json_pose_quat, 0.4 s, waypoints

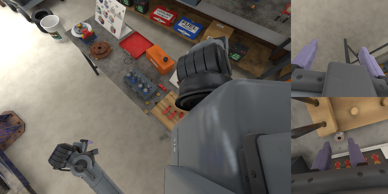R -233 -401 48, 6 13 -99, 69 -72 -5, 38. L 463 -7 302, 0 0 -100, 0 -100 0, 94. Base. Head -85 68. Camera 165 -57 1020, 3 -37 -93, -100 -9 0
{"right": {"position": [-0.233, -0.401, 0.048], "rotation": [0.049, -0.925, -0.372, -0.053], "gripper": 0.038}, "left": {"position": [0.463, -0.007, 0.302], "rotation": [0.000, -1.000, 0.000, 0.000], "gripper": 0.094}, "base": [0.000, 0.000, 0.000], "head": [-1.484, 1.186]}

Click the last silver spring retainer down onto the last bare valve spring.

{"right": {"position": [-0.231, -0.399, 0.023], "rotation": [0.039, -0.927, -0.372, -0.041]}, "left": {"position": [0.463, -0.008, 0.302]}}
